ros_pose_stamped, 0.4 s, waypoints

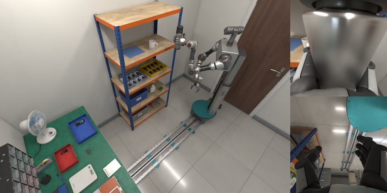R 264 -47 598, 14 16 -98, -91 41 -7, 93, tips 0 -56 145, 23 54 147, 0 55 147, -23 55 147. L 682 155 1518, 85 -53 -1, -53 -85 0, 22, tips 0 24 142, 23 -16 143, 0 -16 144, -23 -16 143. Base. Camera 460 1837 2237, 24 -64 -72, -94 -34 -2
right_pose: {position: {x: 0.2636, y: -0.0465, z: 0.5982}, orientation: {x: -0.544, y: 0.832, z: 0.029, w: 0.105}}
right_gripper: {position: 0.0929}
right_thumb: {thumb_x: 0.0000, thumb_y: -0.0561, thumb_z: 0.1448}
right_index: {index_x: 0.0230, index_y: 0.0544, index_z: 0.1466}
right_middle: {middle_x: 0.0000, middle_y: 0.0546, middle_z: 0.1466}
right_ring: {ring_x: -0.0230, ring_y: 0.0548, ring_z: 0.1470}
left_pose: {position: {x: 0.6818, y: 0.1554, z: 1.5180}, orientation: {x: 0.683, y: -0.193, z: 0.677, w: 0.194}}
left_gripper: {position: 0.0221}
left_thumb: {thumb_x: 0.0000, thumb_y: 0.0238, thumb_z: 0.1420}
left_index: {index_x: 0.0230, index_y: -0.0155, index_z: 0.1434}
left_middle: {middle_x: 0.0000, middle_y: -0.0160, middle_z: 0.1435}
left_ring: {ring_x: -0.0230, ring_y: -0.0160, ring_z: 0.1426}
base: {forward: 0.0000, left: 0.0000, turn_left: 0.000}

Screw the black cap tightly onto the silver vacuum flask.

right_pose: {position: {x: 0.2629, y: -0.0462, z: 0.5984}, orientation: {x: -0.544, y: 0.832, z: 0.028, w: 0.106}}
right_gripper: {position: 0.0937}
right_thumb: {thumb_x: 0.0000, thumb_y: -0.0565, thumb_z: 0.1448}
right_index: {index_x: 0.0230, index_y: 0.0548, index_z: 0.1465}
right_middle: {middle_x: 0.0000, middle_y: 0.0548, middle_z: 0.1465}
right_ring: {ring_x: -0.0230, ring_y: 0.0551, ring_z: 0.1469}
left_pose: {position: {x: 0.6799, y: 0.1557, z: 1.5198}, orientation: {x: 0.686, y: -0.194, z: 0.674, w: 0.194}}
left_gripper: {position: 0.0071}
left_thumb: {thumb_x: 0.0000, thumb_y: 0.0017, thumb_z: 0.1341}
left_index: {index_x: 0.0230, index_y: -0.0090, index_z: 0.1418}
left_middle: {middle_x: 0.0000, middle_y: -0.0098, middle_z: 0.1424}
left_ring: {ring_x: -0.0230, ring_y: -0.0121, ring_z: 0.1426}
